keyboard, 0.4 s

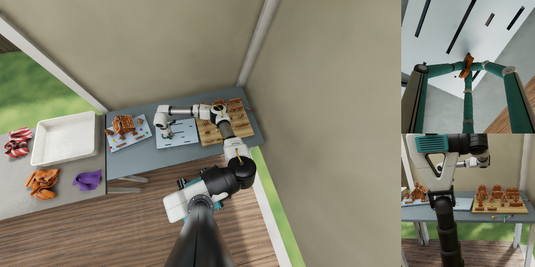R -249 1114 402, 0 100 0, 17 0 -99, 2, tips 0 -10 199, 5 3 198, -5 3 198. Base. Camera 1186, 0 93 36, 100 0 0

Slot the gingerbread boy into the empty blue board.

> d1 f2 w1 e1 z18
